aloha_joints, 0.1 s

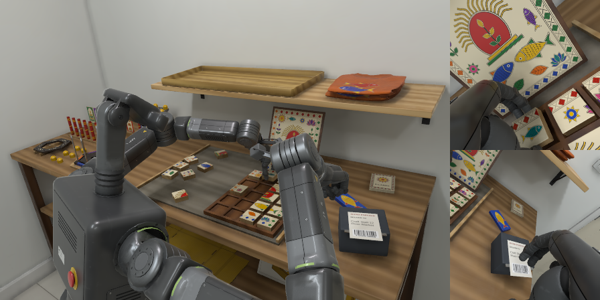R joints 144 82 -88 123 92 -81 34, 449 -323 1010, 17 3 -99, 97 17 17, 54, tips 15 12 124, 24 81 126, 6 82 125, -10 40 66, -22 39 59. L joints 118 18 -100 77 66 -78 78, 685 77 852, 2 0 -100, -96 -28 -2, 43, tips 15 -16 124, 24 -75 125, 7 -75 126, -10 -43 56, -22 -41 51. Torso joints 124. Base. Camera -107 -731 1450, 54 74 -40, 78 -62 -9
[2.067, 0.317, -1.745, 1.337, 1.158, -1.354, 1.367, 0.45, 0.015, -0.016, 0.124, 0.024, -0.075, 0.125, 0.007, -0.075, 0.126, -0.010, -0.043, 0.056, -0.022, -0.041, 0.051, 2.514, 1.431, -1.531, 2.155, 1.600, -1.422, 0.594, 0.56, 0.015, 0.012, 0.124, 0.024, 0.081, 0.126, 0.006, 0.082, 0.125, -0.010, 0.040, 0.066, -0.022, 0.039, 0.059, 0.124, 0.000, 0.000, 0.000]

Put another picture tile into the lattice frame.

[2.052, 0.318, -1.750, 1.344, 1.143, -1.348, 1.384, 0.30, 0.016, -0.025, 0.123, 0.023, -0.071, 0.125, 0.006, -0.071, 0.125, -0.010, -0.043, 0.056, -0.022, -0.041, 0.051, 2.514, 1.431, -1.530, 2.155, 1.600, -1.422, 0.594, 0.56, 0.015, 0.012, 0.124, 0.024, 0.081, 0.126, 0.006, 0.081, 0.125, -0.010, 0.040, 0.066, -0.021, 0.039, 0.059, 0.124, 0.000, 0.000, -0.001]
